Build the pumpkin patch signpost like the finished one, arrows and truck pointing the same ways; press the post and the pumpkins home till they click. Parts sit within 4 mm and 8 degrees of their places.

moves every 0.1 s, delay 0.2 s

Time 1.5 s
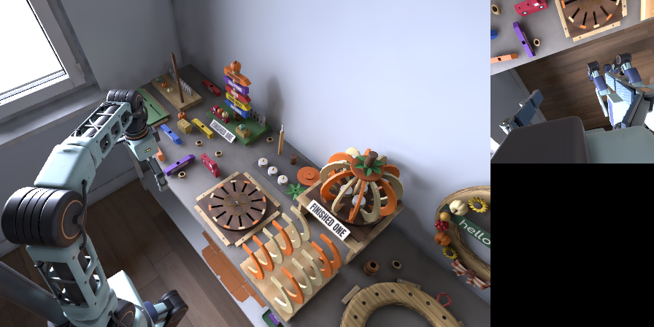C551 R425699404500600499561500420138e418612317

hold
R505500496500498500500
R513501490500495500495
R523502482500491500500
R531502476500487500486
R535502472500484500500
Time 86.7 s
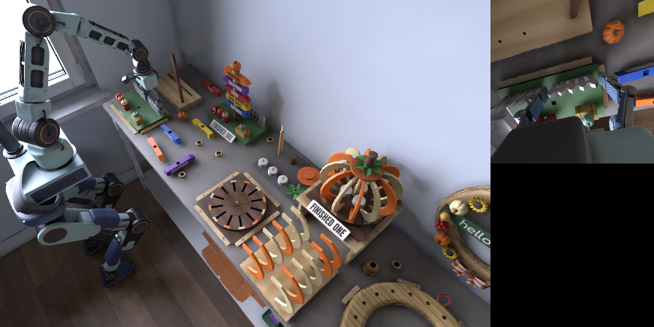C551 R390748540500600500564499423115e333624499

R500467500
R503461501501500498492
R511470504505500494500
R520485507509500490471
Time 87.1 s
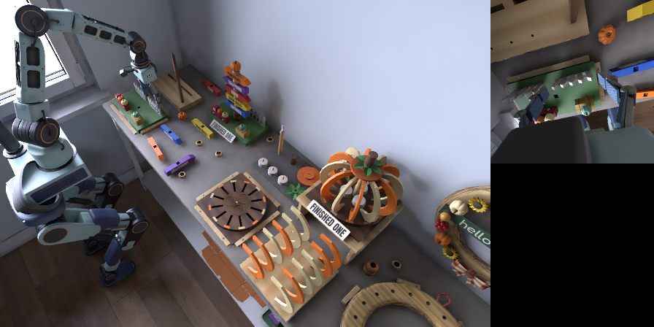C551 R390737540501600500564499423115e331622495

R525497508510500488500
R527502508511500486460
R526504508512501486471
R525505508511501487463
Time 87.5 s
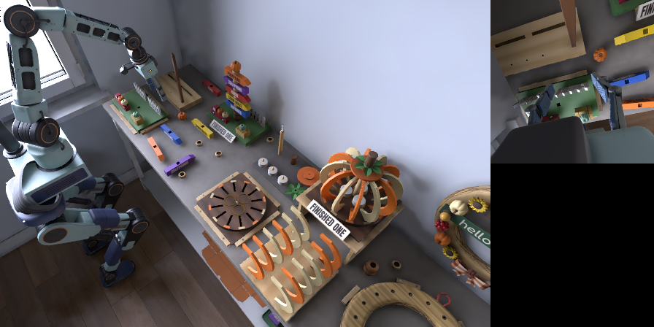C551 R399732543516598513564500423083e328618488

R523504508510500488500
R521504508510500488478
R517502505508500491500
R511501503505500494500
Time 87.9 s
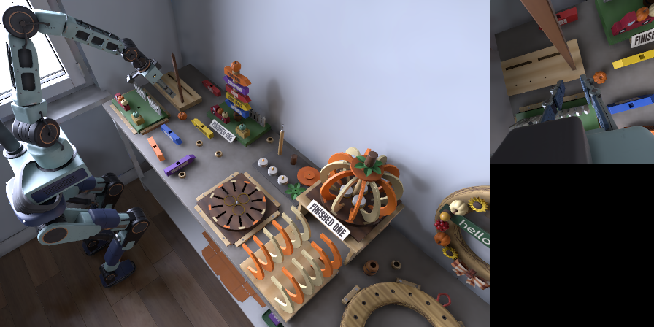C551 R410734547534590528564500423036e329617485

hold
hold
R500500500
hold
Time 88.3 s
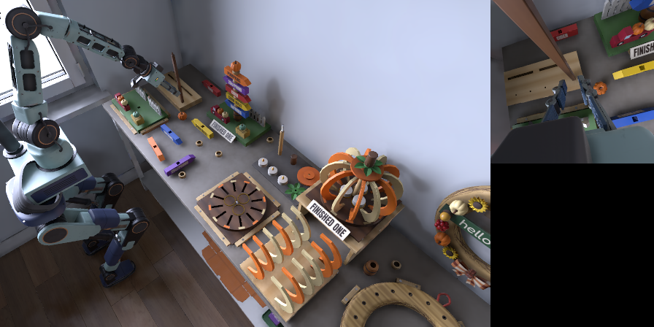C551 R413734548541585534564500423030e331617484

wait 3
R504507504
R508514507
R512520508
R512520509
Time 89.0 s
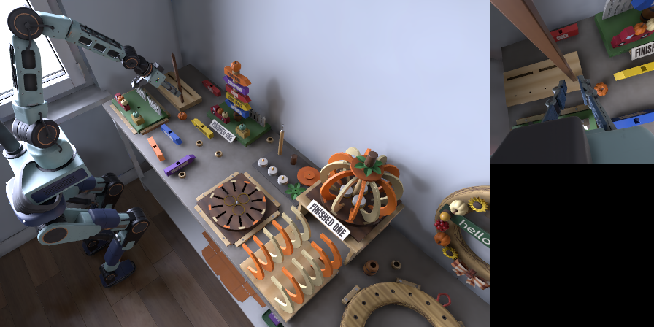C551 R415736549541585534564500423030e332617485

R509517508
R507512506500500499500
R503506502
R501502500
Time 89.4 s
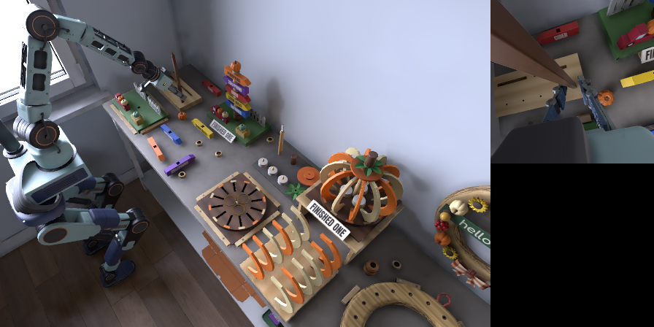C551 R419744553541585534564500423030e340622490

R500500500
hold
R500500500500500500470
hold
hold
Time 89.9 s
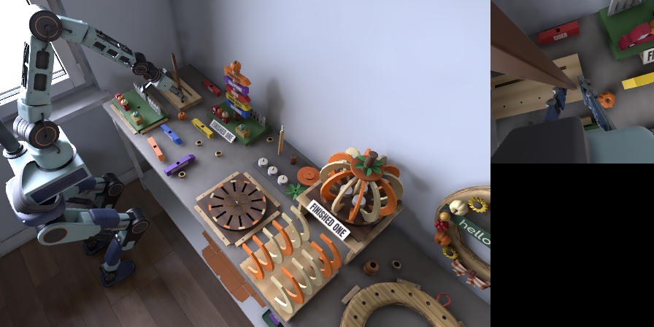C551 R420745553541585534564500423030e341623491

hold
hold
hold
hold
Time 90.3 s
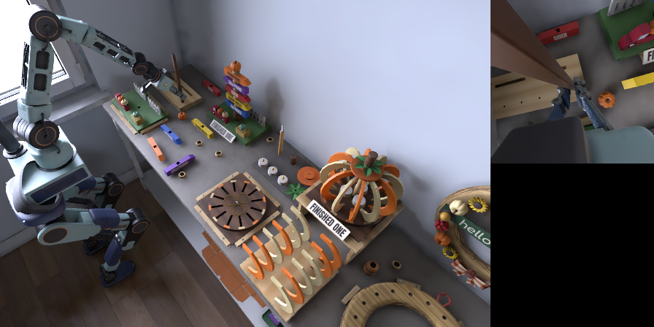C551 R420745553541585534564500423011e341623491

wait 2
Re503500497
hold
Re505499495
Re506499494
Re506499494
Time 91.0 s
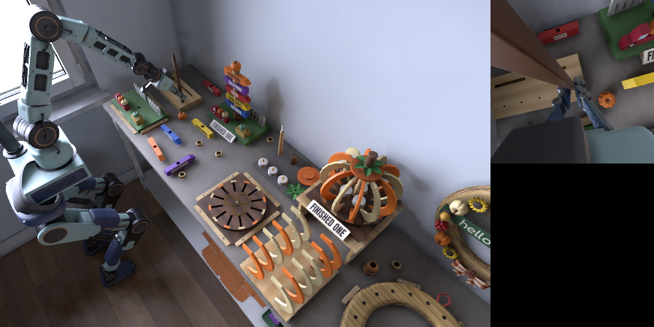C551 R420745553541585534563500423011e342623491

hold
R500499500e504500495
R500493500e501497492
R501485499e496494490
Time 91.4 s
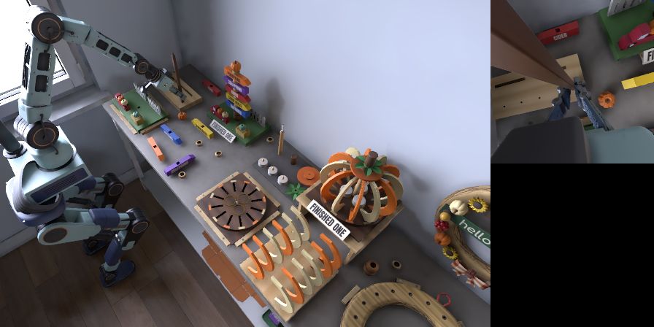C551 R420745553541585534564500423011e344623489

R500477499e492492488
R499473499e489491487
R490471497499501498500e478489489
R477471495497501497500
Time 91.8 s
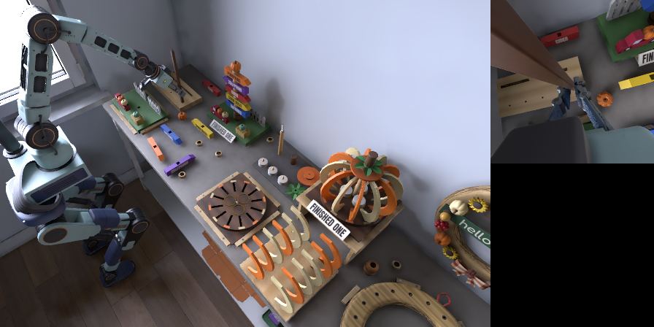C551 R420740553541585534563500423011e343620484

R466475491495502496500
R458481488494502496500
R454486488492502499500
R454489488490502502500
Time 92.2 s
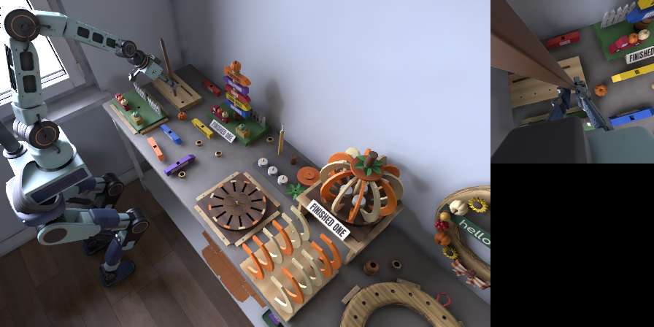C551 R411727550545584530562495422011e330615479

R455495489491501504500
R452500490494500504500
R454509494501499503500
R457519499507498502500
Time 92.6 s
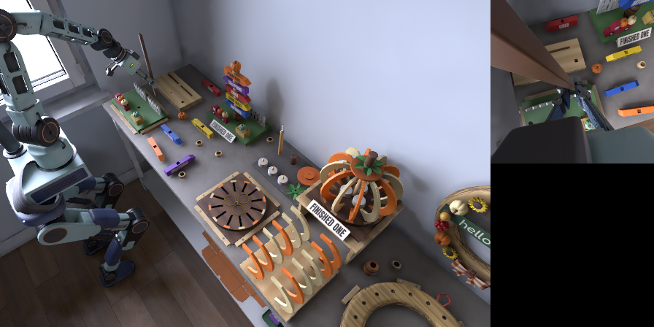C551 R391722545545587519561486422011e319611470

R467525501510497501500
R475527502510497500500
R482526502508498500500
R490522501504499501500
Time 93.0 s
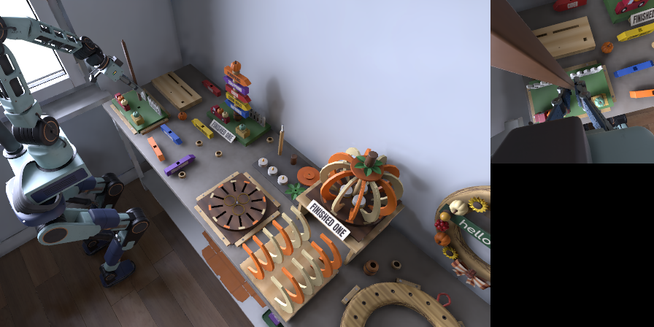C551 R373729544543586527563493423011e317610464

R498513500
hold
R500501500
hold
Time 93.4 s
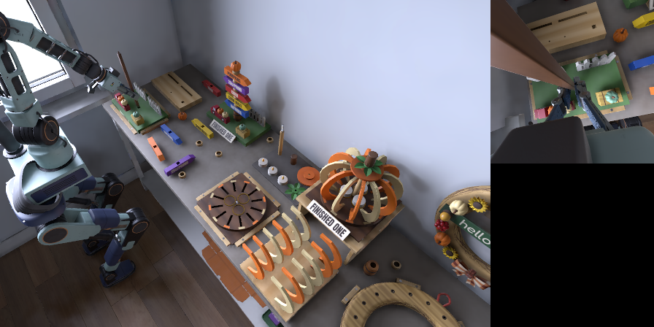C551 R368738544542584534565499424011e317611468

hold
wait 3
R500501500
R500502501501500500500
R500504501
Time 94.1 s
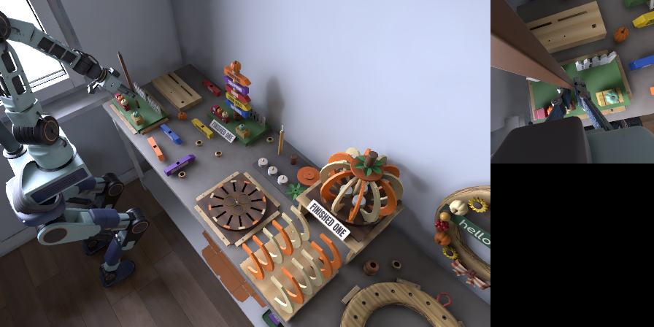C551 R368738544542585534565499424011e317611468

R500505500
R500506500
R500506500
R500506500
